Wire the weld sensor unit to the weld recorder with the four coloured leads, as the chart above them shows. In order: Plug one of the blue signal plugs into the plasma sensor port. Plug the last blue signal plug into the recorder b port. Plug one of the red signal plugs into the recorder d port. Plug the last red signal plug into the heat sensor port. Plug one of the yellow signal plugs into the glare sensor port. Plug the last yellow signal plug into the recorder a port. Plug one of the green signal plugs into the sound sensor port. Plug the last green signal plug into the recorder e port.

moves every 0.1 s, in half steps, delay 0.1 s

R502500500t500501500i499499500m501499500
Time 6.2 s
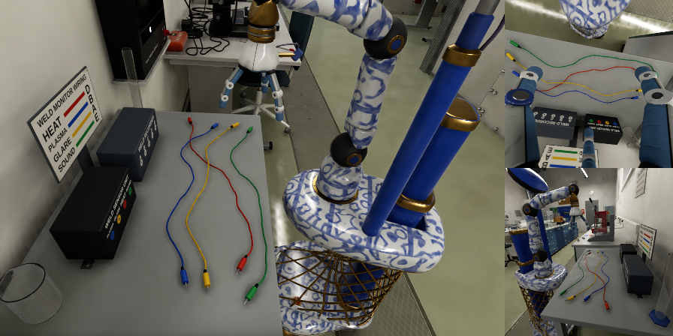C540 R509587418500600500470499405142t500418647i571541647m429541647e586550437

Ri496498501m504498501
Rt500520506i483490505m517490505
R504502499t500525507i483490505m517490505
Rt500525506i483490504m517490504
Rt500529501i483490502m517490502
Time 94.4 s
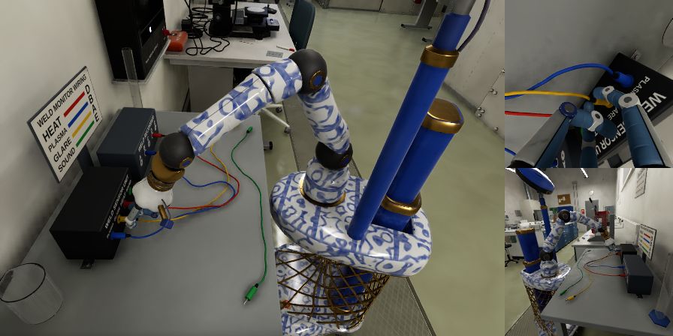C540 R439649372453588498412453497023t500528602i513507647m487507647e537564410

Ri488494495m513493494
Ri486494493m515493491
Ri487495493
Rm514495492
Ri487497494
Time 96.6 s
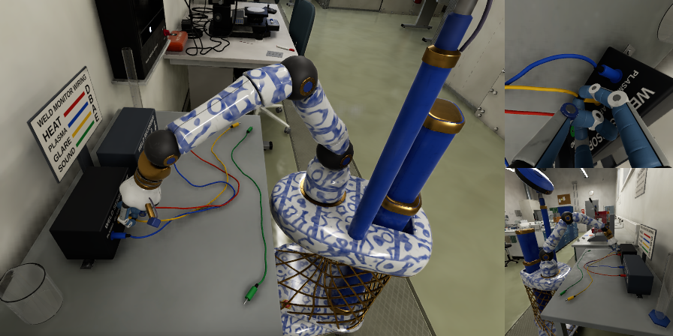C540 R433648372454589498411454497023t500528600i509488641m491488640e532567409

R516502501
R521502502
R514502501t500500503
Rt500500502i486500494m514499493
Rt500500499i485498493m514497492
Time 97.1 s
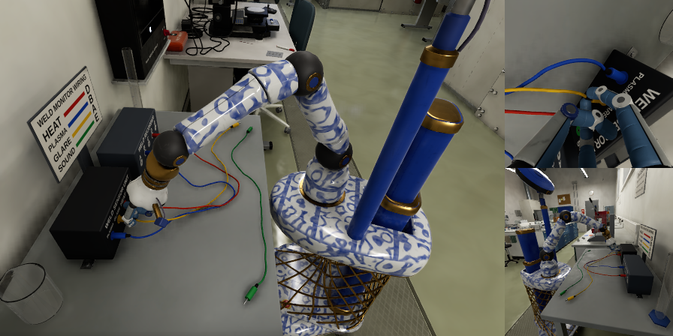C540 R437648372453588498412453497015t500528602i510499646m492499645e536565410

hold
Ri505504500m494504501
Ri507504500m493504500
hold
R504500499t500500501i507504499m493504499
Ri507506500m492507501
Rt500500502i505507501m493508502
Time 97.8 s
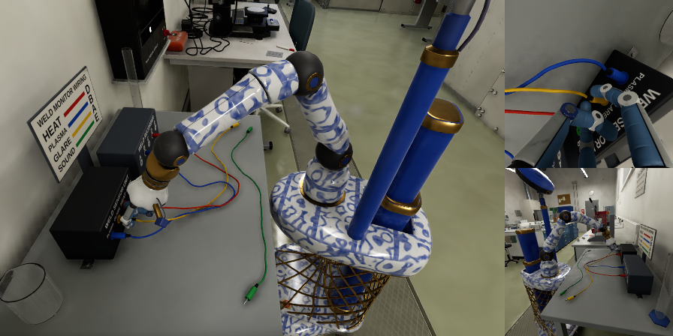C540 R437648372453588498412453497025t500528600i517503645m484503644e536565410

Rt500500502i503507502m496506502
Ri500505502m499504502
Ri499503501m501502501
hold
hold
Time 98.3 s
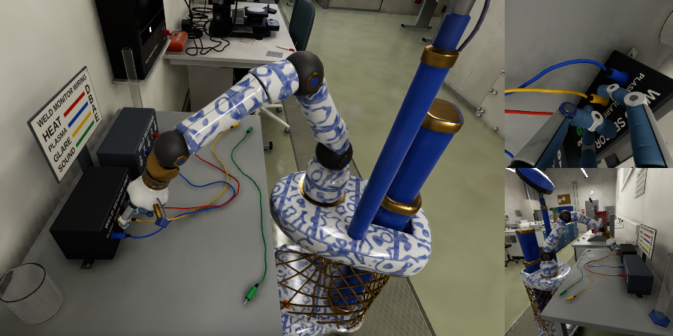C540 R437648372453588498412453497033t500528602i520511647m480511647e536565410

R506496499500502500500
R510490498500506500500
R519474503500514500500
R528464511500524500500
R534470528500530500500
R533482547500534500500
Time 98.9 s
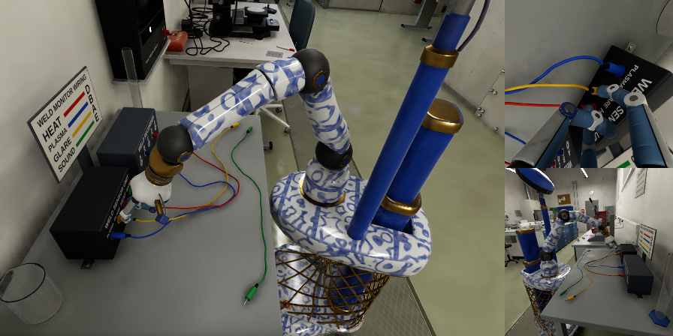C540 R441642374453588504412453509033t500528602i520512647m480511647e541562410

R532494561500536498500
R533500569502536498500
R532500571502536500500
R532502571502538498500
R532502573500538498500
